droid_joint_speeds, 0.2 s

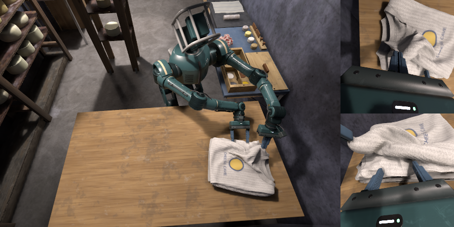R joints 97 -14 -119 68 -131 89 118, 599 38 57, 79 -40 -45, -45 -89 0, 79. L joints 89 16 -71 51 -101 71 -3, 699 92 138, 43 -31 -85, -58 -81 1, 2. Torso joints 274. Base. Camera 786 -506 1060, -48 21 -85, 45 89 -3

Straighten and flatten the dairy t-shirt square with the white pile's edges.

[0.00, 0.00, 0.00, 0.00, 0.00, 0.00, 0.00, 0.28, -0.08, 0.11, -0.02, 0.11, -0.01, 0.01, 0.03, 1.00, 0.000, 0.000, 0.000, 0.00]
